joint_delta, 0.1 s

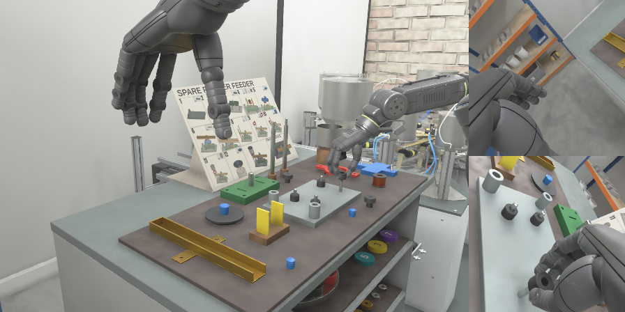R joints 84 71 -97 125 77 -40 7, 443 -183 72, 3 5 -100, 64 77 6, 13, tips 13 27 103, 20 53 105, 4 53 104, -9 35 47, -18 35 43. L joints 60 131 -39 121 120 -65 3, 300 454 324, 0 0 -100, -100 0 0, 81, tips 13 10 103, 18 -89 104, 3 -90 105, -11 -90 102, -24 -88 86. Torso joints 714. Base. Camera 29 688 397, 64 -71 -29, -75 -67 0

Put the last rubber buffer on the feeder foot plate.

R491497497492500512495487t502518493i498489497m500492497r500500500l500500500 B500500500
